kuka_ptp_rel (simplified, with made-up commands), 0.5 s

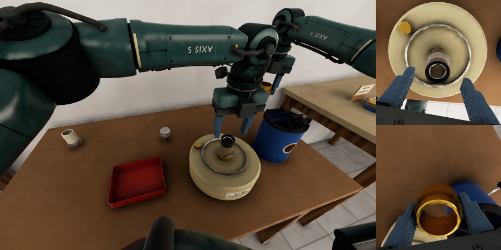R joints 110 44 -101 60 -79 100 -147, 563 -366 205, 0 0 -100, -30 -95 0, 57. L joints 114 -16 -96 67 -64 88 -98, 381 -171 183, 1 0 -100, 0 -100 0, 67. Torso joints 260. Base. Head -9 39. Camera 114 -13 439, 77 -12 -63, -15 -99 0

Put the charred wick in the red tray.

R: PTP_REL {A1 0.01, A2 0.05, A3 0.00, A4 0.09, A5 0.00, A6 -0.01, A7 0.04}
R: GRIP(47.4)
L: PTP_REL {A1 -4.40, A2 -0.04, A3 -3.52, A4 2.80, A5 -3.20, A6 -4.72, A7 1.65}
L: GRIP(53.5)
